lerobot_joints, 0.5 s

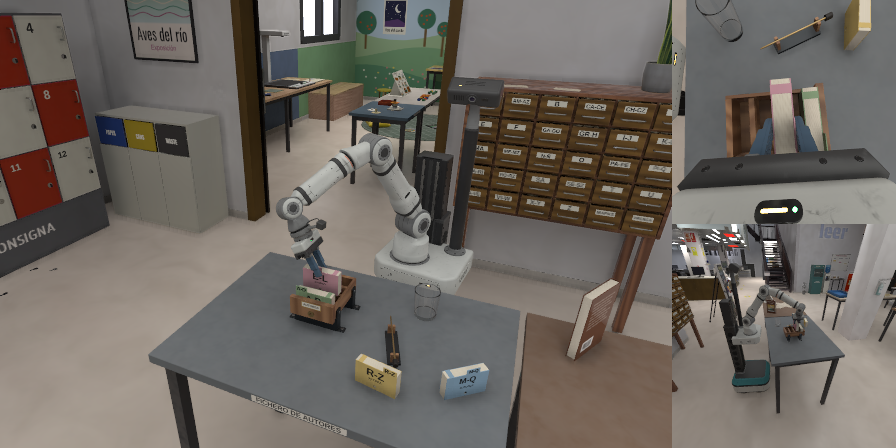R joints 22 29 87 25 80 -126, 584 -108 180, -6 47 -88, 99 12 -1, 29. Torso joints 461. Base. Camera 1619 547 926, -78 -45 -43, -51 86 1
{"j1.pos": 21.6, "j2.pos": 29.2, "j3.pos": 86.8, "j4.pos": 24.9, "j5.pos": 79.6, "j6.pos": -126.1, "grip.pos": 27, "t1.pos": 460.6, "forward.pos": 0.0, "left.pos": 0.0, "turn_left.pos": 0.0}

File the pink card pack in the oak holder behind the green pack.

{"j1.pos": 21.5, "j2.pos": 29.3, "j3.pos": 87.1, "j4.pos": 25.0, "j5.pos": 79.2, "j6.pos": -126.2, "grip.pos": 26, "t1.pos": 460.6, "forward.pos": 0.0, "left.pos": 0.0, "turn_left.pos": 0.0}
